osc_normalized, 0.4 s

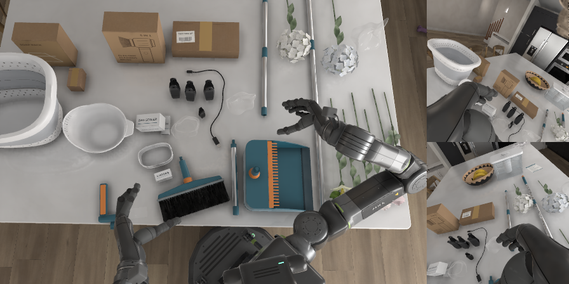R 303 -381 1237, 58 52 -63, 47 -84 -26, 81, tips 15 -1 125, 21 95 127, 4 96 126, -12 95 122, -28 95 107. L 346 38 1385, 11 -86 -50, -99 -15 3, 96, tips 15 12 123, 21 -106 124, 4 -106 125, -13 -107 122, -28 -104 102. Camera 202 10 2171, 19 -20 -96, -70 -72 1

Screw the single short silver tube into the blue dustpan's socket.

[0.254, 0.114, -0.320, 0.050, 0.177, -0.149, -0.51, 0.001, 0.016, -0.007, 0.001, -0.051, -0.005, 0.000, -0.044, 0.000, 0.000, -0.034, 0.000, 0.000, -0.027, 0.013, 0.002, 0.001, -0.001, 0.000, 0.000, 0.000, -1.00, 0.000, 0.000, 0.000, 0.000, 0.000, 0.000, 0.000, 0.000, 0.000, 0.000, 0.000, 0.000, 0.000, 0.000, 0.000]
